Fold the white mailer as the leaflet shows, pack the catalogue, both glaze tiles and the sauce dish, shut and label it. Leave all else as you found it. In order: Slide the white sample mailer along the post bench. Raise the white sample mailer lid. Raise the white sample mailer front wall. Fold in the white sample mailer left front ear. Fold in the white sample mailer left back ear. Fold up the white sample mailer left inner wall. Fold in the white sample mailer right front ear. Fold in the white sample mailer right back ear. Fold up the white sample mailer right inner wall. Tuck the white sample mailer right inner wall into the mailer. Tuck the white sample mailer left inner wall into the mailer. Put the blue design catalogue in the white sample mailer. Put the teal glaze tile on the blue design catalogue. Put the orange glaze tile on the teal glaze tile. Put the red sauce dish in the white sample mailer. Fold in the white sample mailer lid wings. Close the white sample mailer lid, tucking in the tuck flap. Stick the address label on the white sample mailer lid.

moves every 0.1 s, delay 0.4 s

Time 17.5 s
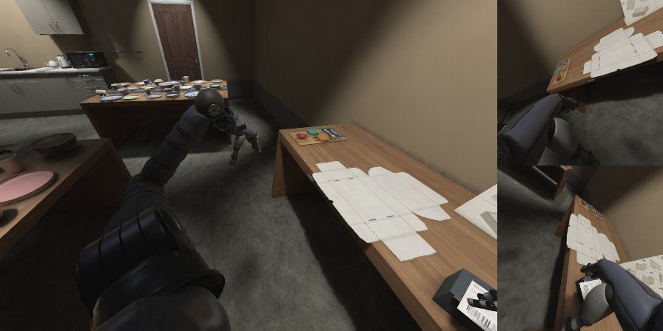C538 R614606258500600500516500599096t515488623i521606624m504606625r487607622l472604602e607595160 L497581369500600500424500435096t515512623i521394624m504394625r487393622l472396602e427587337 E549537

B500500577
B500500573
B500500569
B500500564
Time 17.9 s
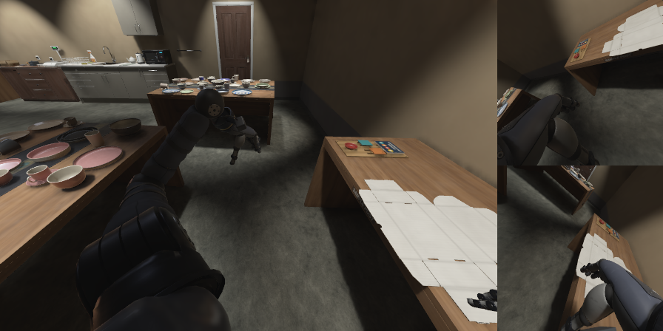C538 R614606258500600500516500599096t515488623i521606624m504606625r487607622l472604602e607595160 L497581369500600500424500435096t515512623i521394624m504394625r487393622l472396602e427587337 E549537

B500500559
B500500553
R500500499 B500500547
B500500541
